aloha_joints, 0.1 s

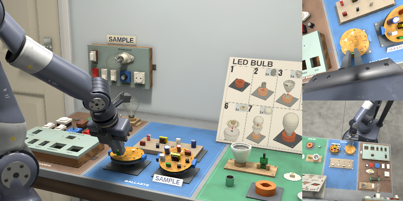R joints 22 0 126 33 35 118, 373 -52 66, 47 14 -87, 27 -96 -1, 12. Torso joints 362. Camera -450 -854 561, 74 61 -29, 63 -77 -1
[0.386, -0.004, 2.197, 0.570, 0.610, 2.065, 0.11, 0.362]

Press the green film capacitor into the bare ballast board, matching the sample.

[0.389, 0.003, 2.201, 0.578, 0.603, 2.053, 0.00, 0.362]
